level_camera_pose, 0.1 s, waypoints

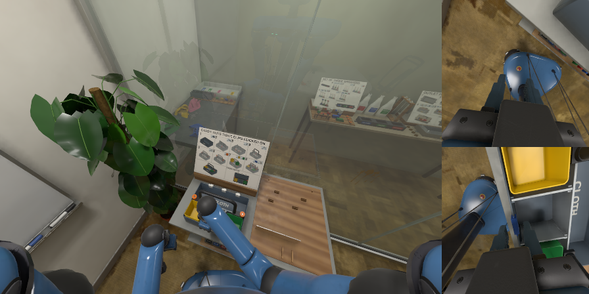R -55 772 239, -1 100 1, 35 -1 94, 30. L -234 804 155, 0 100 5, 100 0 10, 36. Base. Camera 936, 0 71 71, 100 0 0
R486693310499600501535499594030 L441701289500600505600500510036 B500500500

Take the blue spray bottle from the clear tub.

R493689308497600504545498589030 L441701289500600505600500509036
